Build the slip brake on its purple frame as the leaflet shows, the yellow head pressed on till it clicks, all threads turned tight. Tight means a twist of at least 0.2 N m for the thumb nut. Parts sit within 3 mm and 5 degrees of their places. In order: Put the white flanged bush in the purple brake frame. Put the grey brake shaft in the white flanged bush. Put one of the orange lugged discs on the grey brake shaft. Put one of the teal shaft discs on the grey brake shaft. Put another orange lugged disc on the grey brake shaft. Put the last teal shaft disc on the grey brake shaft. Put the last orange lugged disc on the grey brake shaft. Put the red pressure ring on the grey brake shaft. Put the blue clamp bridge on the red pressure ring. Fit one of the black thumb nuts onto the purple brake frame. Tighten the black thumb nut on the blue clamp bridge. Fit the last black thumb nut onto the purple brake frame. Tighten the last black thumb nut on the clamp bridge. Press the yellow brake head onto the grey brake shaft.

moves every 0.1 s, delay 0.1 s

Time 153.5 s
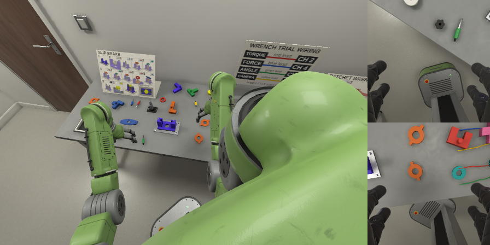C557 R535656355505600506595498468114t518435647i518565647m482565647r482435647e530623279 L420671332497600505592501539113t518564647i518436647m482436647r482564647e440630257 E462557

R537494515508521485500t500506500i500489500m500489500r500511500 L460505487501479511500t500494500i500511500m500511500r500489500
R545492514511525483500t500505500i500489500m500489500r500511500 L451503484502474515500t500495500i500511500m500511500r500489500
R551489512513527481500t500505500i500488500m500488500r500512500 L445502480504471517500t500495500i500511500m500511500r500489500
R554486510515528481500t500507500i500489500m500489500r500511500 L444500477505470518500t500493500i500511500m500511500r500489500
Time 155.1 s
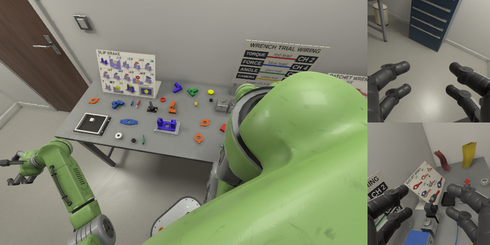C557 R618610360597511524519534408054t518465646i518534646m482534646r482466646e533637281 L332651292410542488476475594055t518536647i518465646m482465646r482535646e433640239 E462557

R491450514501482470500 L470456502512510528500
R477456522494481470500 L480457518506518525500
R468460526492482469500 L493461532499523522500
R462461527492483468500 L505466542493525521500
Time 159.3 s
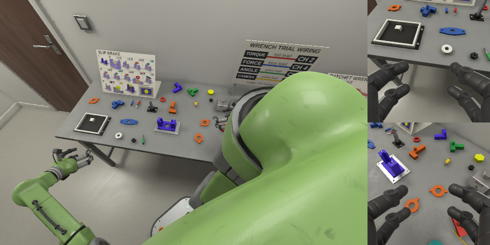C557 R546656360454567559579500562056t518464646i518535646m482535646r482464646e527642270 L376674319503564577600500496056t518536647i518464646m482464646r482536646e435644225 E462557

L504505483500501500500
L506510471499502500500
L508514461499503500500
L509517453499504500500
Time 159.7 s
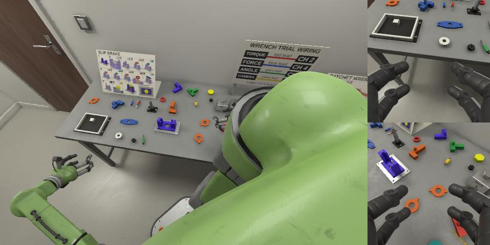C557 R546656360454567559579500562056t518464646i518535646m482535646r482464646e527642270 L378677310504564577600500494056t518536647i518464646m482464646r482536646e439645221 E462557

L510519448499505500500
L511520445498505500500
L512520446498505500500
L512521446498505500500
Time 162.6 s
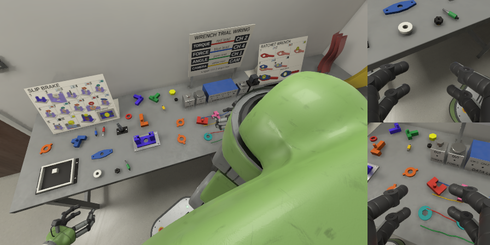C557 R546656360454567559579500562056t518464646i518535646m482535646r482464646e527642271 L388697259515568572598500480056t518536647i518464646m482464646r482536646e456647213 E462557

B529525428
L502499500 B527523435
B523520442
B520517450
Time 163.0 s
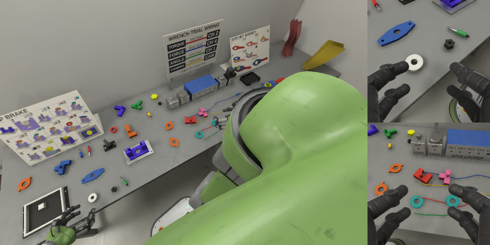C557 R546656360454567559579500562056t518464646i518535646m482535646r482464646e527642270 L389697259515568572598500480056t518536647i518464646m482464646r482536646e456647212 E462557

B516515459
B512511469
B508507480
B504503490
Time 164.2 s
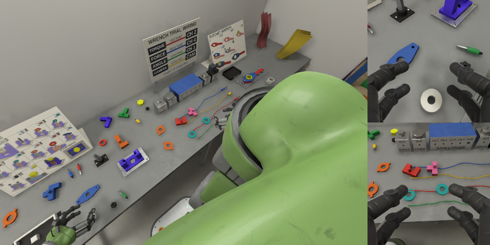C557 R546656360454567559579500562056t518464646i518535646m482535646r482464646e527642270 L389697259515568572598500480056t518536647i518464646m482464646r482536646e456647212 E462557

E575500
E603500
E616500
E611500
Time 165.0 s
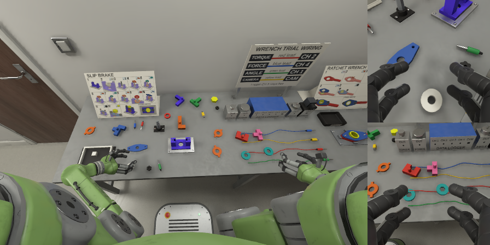C557 R615656303501567575600500499056t518464646i518535646m482535646r482464646e544642244 L428697322557568547564500423056t518536647i518464646m482464646r482536646e452647243 E500557

hold
hold
hold
hold
L498506495500499500500
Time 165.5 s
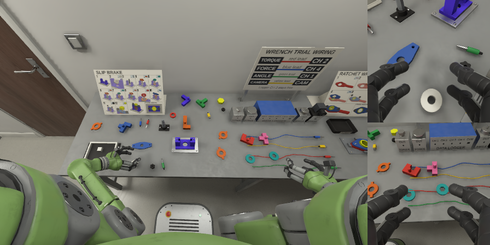C557 R617656299503567574600500496056t518464646i518535646m482535646r482464646e544642243 L431697324558568545562500421056t518536647i518464646m482464646r482536646e452647245 E502557

L497514490500497500500
L497521491
L498523496
L499520499
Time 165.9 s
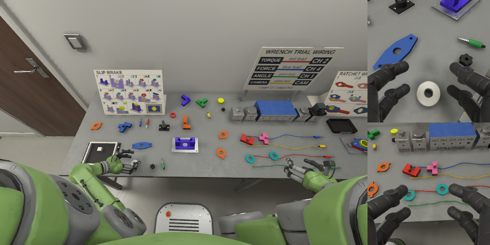C557 R617656299503567574600500496056t518464646i518535646m482535646r482464646e544642243 L430703321557568547564500423056t518536647i518464646m482464646r482536646e453647244 E502557

L500515499
L500509499
hold
hold
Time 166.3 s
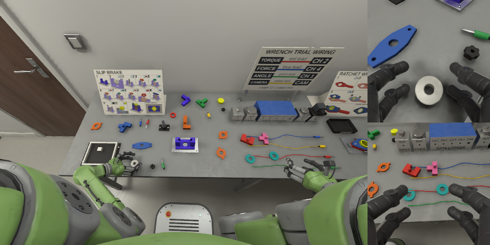C557 R617656299503567574600500496056t518464646i518535646m482535646r482464646e544642243 L430709321557568547564500423056t518536647i518464646m482464646r482536646e452647245 E502557

Lt500497499i500503500m500503500r500497500
Lt500491499i500508500m500508500r500492500
Lt500488500i500512500m500512500r500488500
Lt500498500i500503500m500503500r500497500
Lt500494499i500510498m500510498r500490498
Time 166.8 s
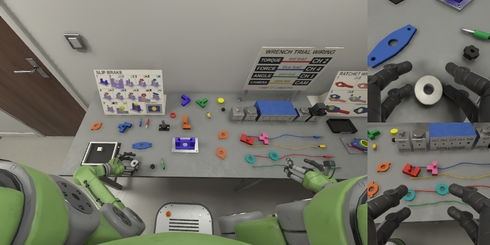C557 R617656299503567574600500496056t518464646i518535646m482535646r482464646e544642243 L430709321557568547564500423041t518528646i518471647m482471647r482529647e452647245 E502557

Lt500490497i500515495m500516495r500483495
Lt500487496i500519494m500520494r500480494
Li500512496
Lt500497499m500519494r500481494
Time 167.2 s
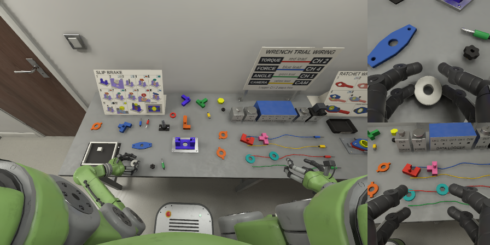C557 R617656299503567574600500496056t518464646i518535646m482535646r482464646e544642243 L430709321557568547564500423015t518518644i518486642m482474646r482526646e452647245 E502557

Li500500501
Lt500508504i500486506m500503501r500496501
Lm500504501
Lr500495500
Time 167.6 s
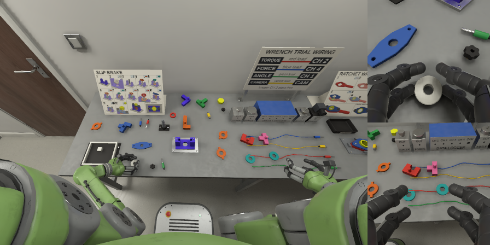C557 R617656299503567574600500496056t518464646i518535646m482535646r482464646e544642243 L430709321557568547564500423019t518519645i518484645m482473647r482527647e452647245 E502557

Lm500507499r500493499
hold
Lt500501500m500508498r500492498
Lm500509498r500491498
L500496500m500510498
L501488500r500490498
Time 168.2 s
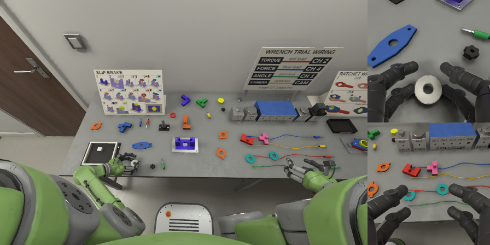C557 R617656299503567574600500496056t518464646i518535646m482535646r482464646e544642243 L430709321557568547564500423029t518523646i518478647m482473648r482527648e452647245 E502557

L505481502500502500500m500511498r500489497
L513476506500506500500m500512497
L525474511500509500500r500488497
L537474516500512500500m500513497r500487497
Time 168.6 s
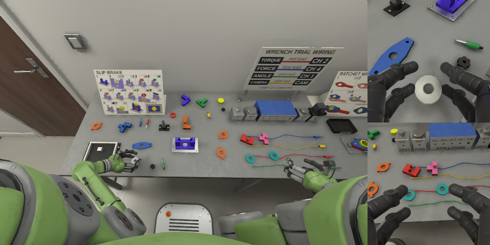C557 R617656299503567574600500496056t518464646i518535646m482535646r482464646e544642243 L434700323559568543559500420029t518523646i518478647m482473648r482527647e453647244 E502557

L545475519500514499500r500487496
L548477521501514499500m500514496r500486496
L550480521501514499500m500515496r500485496
L551482521501514499500
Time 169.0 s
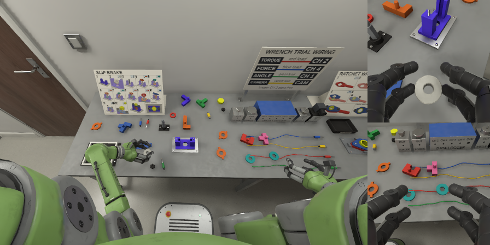C557 R617656299503567574600500496056t518464646i518535646m482535646r482464646e544642243 L454690331566569531542500409029t518523646i518478647m482473648r482526647e451646244 E502557

L551483522500514499500m500516495r500484495
L552483522500514499500
L552484522500514499500m500517495r500483495
L552486522501514499500m500518495
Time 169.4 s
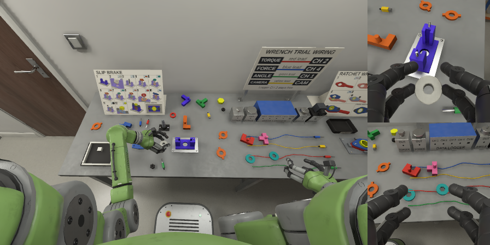C557 R617656299503567574600500496056t518464646i518535646m482535646r482464646e544642243 L477683340571569516523500403029t518523646i518478647m482474647r482526647e448646253 E502557

L549489521501513499500m500518494r500482494
L543492518500511499500m500519494
L534496514500509499500r500481494
L523501509500506499500m500520494r500480494
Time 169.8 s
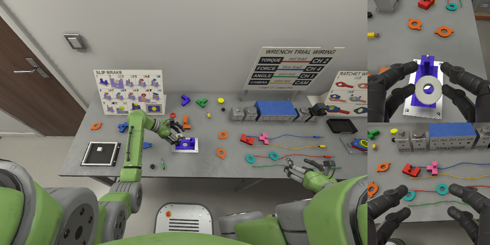C557 R617656299503567574600500496056t518464646i518535646m482535646r482464646e544642243 L496680348573568503505500400029t518523646i518478647m482474647r482526647e449643267 E502557

L512503505501504499500m500520493
L504502502r500479493
Lm500521493
Lr500478493
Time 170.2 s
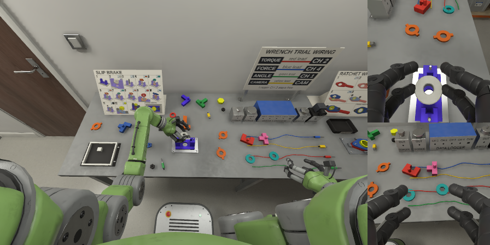C557 R617656299503567574600500496056t518464646i518535646m482535646r482464646e544642243 L501681350573568500499500400029t518523646i518478647m482474647r482526647e451642273 E502557

Lm500522493
L500499499m500522492r500477492
L502502498500500501500m500523492r500476492
L505508496
L504515496500499501500m500524492r500475491
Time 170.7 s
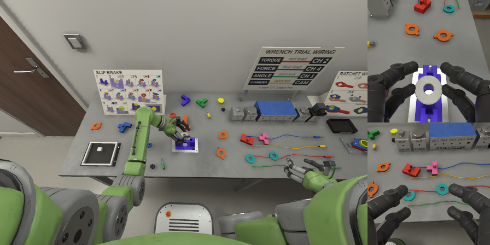C557 R617656299503567574600500496056t518464646i518535646m482535646r482464646e544642243 L502682349573568500499500400029t518523646i518478647m482474647r482526647e451642273 E502557

L502520497
L500523499m500524491r500474491
L499524500m500525491
L499524499r500473490
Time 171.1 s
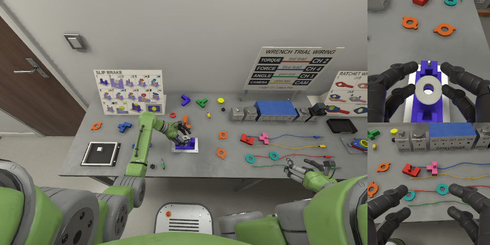C557 R617656299503567574600500496056t518464646i518535646m482535646r482464646e544642243 L503691349573569500500500400029t518523646i518478647m482474647r482526647e451643272 E502557

L499524499m500526491
L499522499r500472490
L499520498m500527490
L499515499r500471489
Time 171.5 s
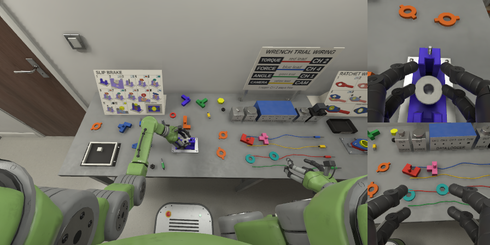C557 R617656299503567574600500496056t518464646i518535646m482535646r482464646e544642243 L503701349573569500500500400030t518523646i518478647m482474647r482526647e452643273 E502557

L499510499t500501500i500498500m500526490r500472489
L499505499t500507500i500493500m500521492r500477491
Lt500512500i500488500m500515493r500483492
Lm500513494r500485493
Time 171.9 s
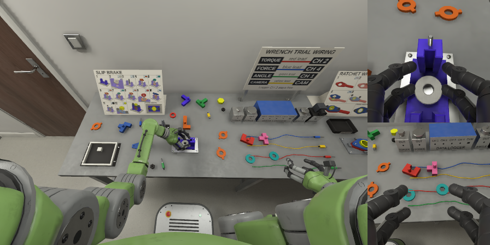C557 R617656299503567574600500496056t518464646i518535646m482535646r482464646e544642243 L503705349573569500500500400038t518528646i518473647m482474647r482526647e452643274 E502557

Lt500505500m500512494r500487494
Lm500511496r500489496
Lm500510497r500491497
Lm500508498r500492497
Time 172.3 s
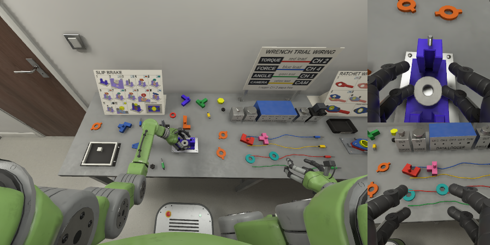C557 R617656299503567574600500496056t518464646i518535646m482535646r482464646e544642243 L503705349572569500500500400053t518535646i518466647m482473645r482526645e451643274 E502557

Lm500507498r500494498
Lm500505499r500495499
Lm500504499r500497499
Lm500502500r500498500
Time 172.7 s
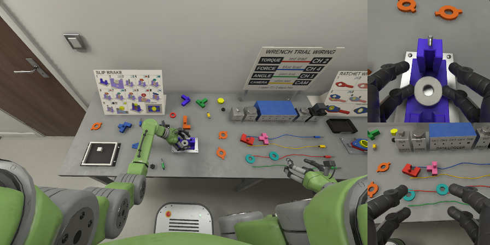C557 R617656299503567574600500496056t518464646i518535646m482535646r482464646e544642243 L503705349572569500500500400053t518535646i518465647m482473645r482527645e451643274 E502557

Lm500501500r500499500
Lm500499501r500501501
Lm500498501r500502501
L499498499m500497501r500503501
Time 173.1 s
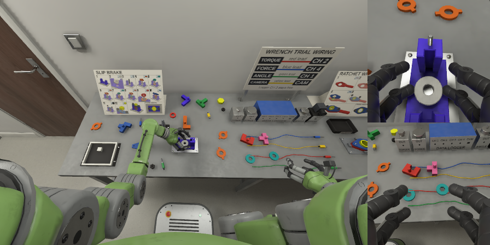C557 R617656299503567574600500496056t518464646i518535646m482535646r482464646e544642243 L503705349572569500500500400053t518535646i518465647m482471645r482528645e452643274 E502557

L499497499t500499500i500501500m500501501r500499501
L499497499t500494500i500507500m500504501r500496501
Lt500488500i500512500
Li500505500m500505500r500495500
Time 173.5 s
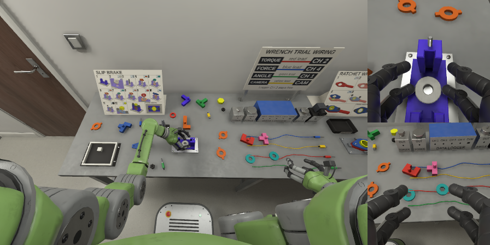C557 R617656299503567574600500496056t518464646i518535646m482535646r482464646e544642243 L503704349572569500500500400046t518531647i518469647m482473647r482527647e451643274 E502557

Lt500495500i500505500m500504500
Li500505499m500506499r500495499
Lt500496498i500510497m500510497r500491497
Lr500491498
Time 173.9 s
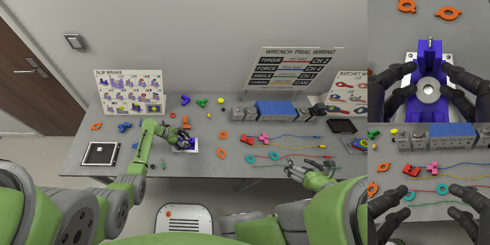C557 R617656299503567574600500496056t518464646i518535646m482535646r482464646e544642243 L503704349572569500500500400030t518523646i518477646m482476647r482524646e451643274 E502557

Lt500500501i500498501m500500501r500500501
Lm500498501
Lt500502501
hold
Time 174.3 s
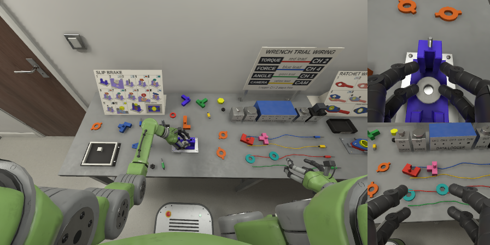C557 R617656299503567574600500496056t518464646i518535646m482535646r482464646e544642243 L503704349572569500500500400028t518522647i518478646m482478646r482523647e452643274 E502557

L500495499
L500487499
L499477500
L498467501t500501500i500499500m500499500r500501500
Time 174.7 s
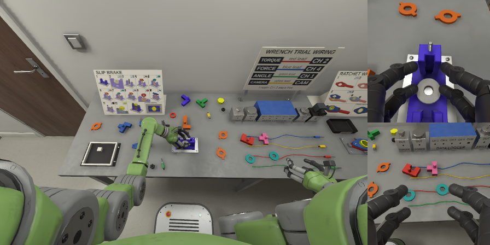C557 R617656299503567574600500496056t518464646i518535646m482535646r482464646e544642242 L503700349572569500500500400030t518523646i518477647m482477647r482523647e451643273 E502557

L491462506500498499500t500505500i500495500m500495500r500505500
L482459514500497498500
L474460522500496498500
L469461528500496498500
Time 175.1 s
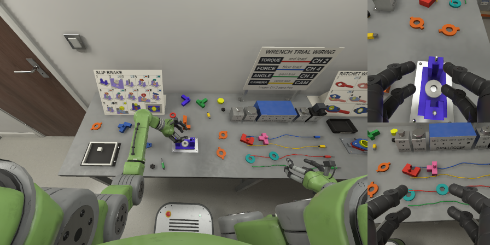C557 R617656299503567575600500496056t518464646i518535646m482535646r482464646e544642243 L497684354573568503504501400038t518527646i518473647m482473647r482527647e450642274 E502557

L467464529499496497500
L465465530500496497500e487488528
L464467530500496498500e485487528
L465468530500496498500e484483528
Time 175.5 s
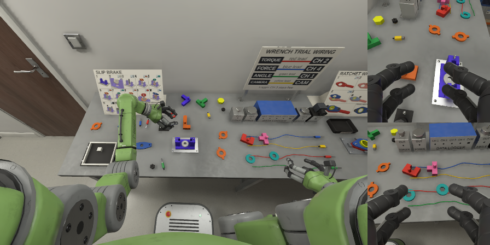C557 R617656299503567574600500496056t518464646i518535646m482535646r482464646e544642242 L483668367575565508511500401039t518528646i518472647m482472647r482528647e446636284 E502557

L468469528500496498500e485481526
L472473524500496499500e486482522
L479480517500497499500e489486516
L485486512e492490511
